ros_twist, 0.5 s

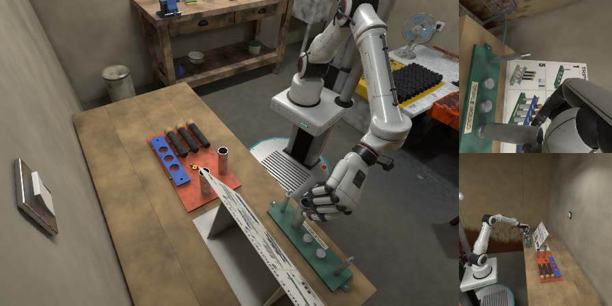R 631 401 152, 36 -53 -77, 82 57 0, 15, tips 22 42 176, 22 92 178, 9 64 88, -14 61 80, -31 59 72. Base. Camera 1067 513 782, -47 -48 -74, -74 68 3

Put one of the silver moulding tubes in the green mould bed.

twist: {linear: {x: -0.003, y: -0.003, z: -0.026}, angular: {x: 0.00, y: 0.00, z: 0.00}}
gripper: {position: 0.000}
thumb: {thumb_x: 0.000, thumb_y: 0.000, thumb_z: 0.000}
index: {index_x: 0.000, index_y: 0.000, index_z: 0.000}
middle: {middle_x: 0.000, middle_y: 0.000, middle_z: 0.000}
ring: {ring_x: 0.000, ring_y: 0.000, ring_z: 0.000}
little: {little_x: 0.000, little_y: 0.000, little_z: 0.000}
cmd_vel: {linear: {x: 0.000, y: 0.000}, angular: {z: 0.000}}
